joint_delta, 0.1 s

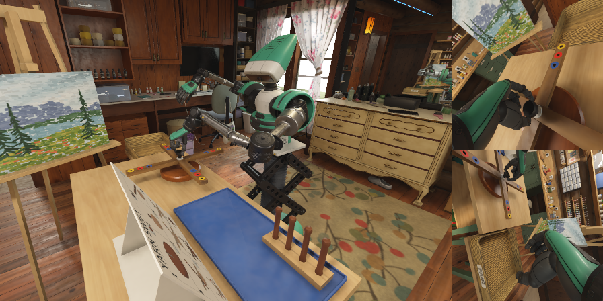R joints 87 103 -55 124 97 -63 -31, 438 -391 279, 37 -34 -86, 69 72 1, 53, tips 15 13 124, 21 80 126, 4 81 125, -12 81 122, -27 83 109. L joints 75 31 -64 101 51 -76 35, 558 24 116, 1 1 -100, -90 44 -1, 13, tips 1 -28 125, 28 -67 126, 7 -45 69, -10 -41 62, -22 -41 56. Torso joints 232. Base. Camera 707 1015 536, -34 -86 -39, -93 37 1

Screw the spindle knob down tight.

R500500500500500500501501t500500499m500500500r500500500l500499500 L499501500500500500499487t502486499i499513497m500500499r500500500l500500500 B500500500
